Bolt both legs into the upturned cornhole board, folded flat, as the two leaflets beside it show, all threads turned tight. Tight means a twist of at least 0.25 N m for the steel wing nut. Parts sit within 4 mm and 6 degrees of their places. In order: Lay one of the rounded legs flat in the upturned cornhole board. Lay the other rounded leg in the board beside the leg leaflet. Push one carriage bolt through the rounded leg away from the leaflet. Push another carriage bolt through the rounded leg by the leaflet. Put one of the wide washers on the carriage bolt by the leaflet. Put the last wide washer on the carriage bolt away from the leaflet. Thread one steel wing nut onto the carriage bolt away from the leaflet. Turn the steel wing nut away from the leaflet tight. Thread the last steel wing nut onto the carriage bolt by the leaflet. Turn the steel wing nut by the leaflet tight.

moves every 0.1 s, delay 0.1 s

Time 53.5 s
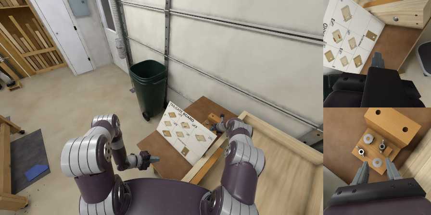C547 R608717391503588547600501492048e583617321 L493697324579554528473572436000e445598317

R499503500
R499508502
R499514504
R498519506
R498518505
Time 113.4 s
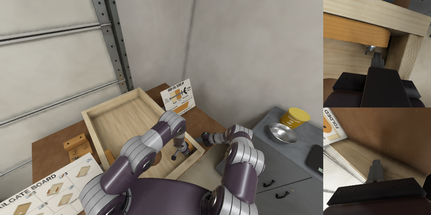C547 R561719366428564527542570442000e585623319 L540713343530595512560491420000e504593320

L478503525
L489515511
L505508491
L517497475
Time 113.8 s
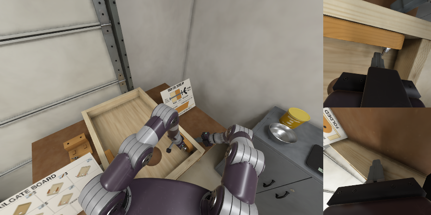C547 R562719366428564527542570442000e585623318 L534715351530595511560490421000e502596323

L519499471
L515509474
L507519486
L499524497
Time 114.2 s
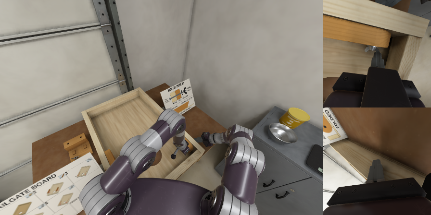C547 R562719366428564527541570442000e585623319 L542717342530595512560491421000e508599318

L496497500
L495468502
L485466517
L475484529
